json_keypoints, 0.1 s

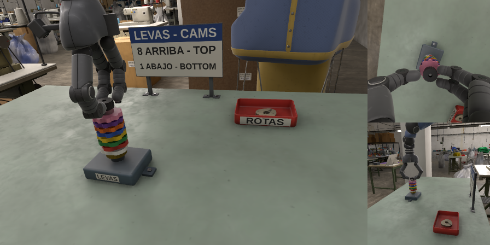R 888 -75 142, 0 0 -100, -84 -54 0, 33, tips 0 -29 158, 15 27 161, -15 27 160. Camera 1140 293 315, -70 -54 -46, -58 81 -8
{"arm": {"points": [888.6, -74.9, 262.4, 910.5, -60.7, 142.3, 865.7, -89.4, 142.5], "thumb": [0.0, -28.8, 158.3], "index": [15.2, 26.8, 160.5], "middle": [-15.2, 27.1, 159.8]}}

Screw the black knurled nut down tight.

{"arm": {"points": [887.6, -74.7, 262.0, 901.1, -51.6, 142.1, 873.7, -97.4, 142.0], "thumb": [0.0, -28.6, 158.7], "index": [15.2, 26.9, 160.5], "middle": [-15.2, 27.2, 159.7]}}
